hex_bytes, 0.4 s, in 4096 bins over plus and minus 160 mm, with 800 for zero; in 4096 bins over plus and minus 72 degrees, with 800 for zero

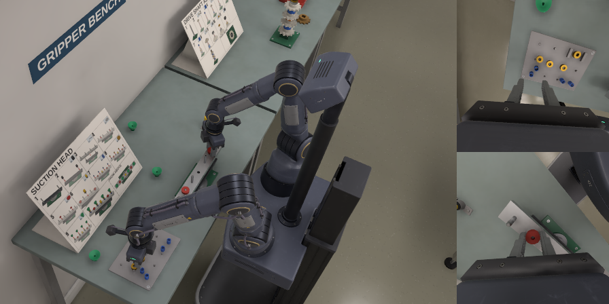R 104 1467 1188, 0 100 1, 40 1 -92, 29. L -110 1439 704, 0 100 0, 26 0 97, 37. Base. Camera 1571, 9 77 63, 99 -12 0

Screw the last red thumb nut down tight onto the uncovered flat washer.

8008008008008007E099B7FD7FC800800800800A8B800800800
